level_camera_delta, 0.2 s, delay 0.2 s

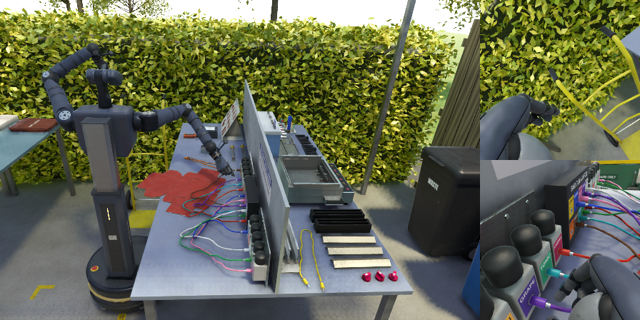R -8 980 1749, 63 77 8, 12 0 -99, 8, tips 14 30 124, 15 64 125, 7 42 66, -10 41 59, -22 40 54. L -899 492 2163, 0 100 0, 6 0 -100, 96, tips 15 12 123, 21 -106 124, 4 -106 125, -13 -107 122, -28 -104 102. Base. Camera 1081, 2 45 89, 100 -4 0

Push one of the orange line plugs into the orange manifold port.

R468484536500471502502t501499501i500501500m500500503r500500503l501499505 L500500500 B500500500
